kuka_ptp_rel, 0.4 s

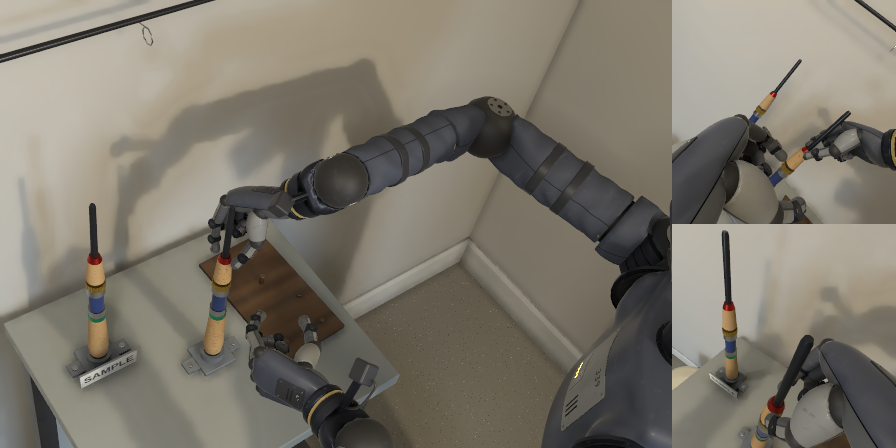R joints 96 17 -84 82 60 -74 92, 656 30 283, 10 38 -92, 96 -27 -1, 14, tips 15 26 124, 15 66 126, 6 44 68, -10 41 60, -22 41 55. L joints 23 34 -12 133 37 -60 95, 530 115 309, 37 -89 -25, -92 -38 0, 27, tips 15 -17 124, 15 -76 125, 6 -44 74, -10 -41 66, -22 -39 60. Torso joints 594. Camera 365 773 1303, 13 -65 -75, -90 -39 18

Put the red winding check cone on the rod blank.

R: PTP_REL {A1 -0.02, A2 -0.02, A3 0.00, A4 -0.06, A5 0.00, A6 0.02, A7 -0.03}
R: GRIP(33.7)
R: SET_thumb({thumb_x 0.0, thumb_y -5.2, thumb_z 0.1})
R: SET_index({index_x -0.2, index_y 6.3, index_z 0.0})
R: SET_middle({middle_x 0.0, middle_y -0.1, middle_z 4.5})
R: SET_ring({ring_x 0.0, ring_y -1.0, ring_z 3.5})
R: SET_little({little_x 0.9, little_y -2.0, little_z 2.9})
L: GRIP(27.3)
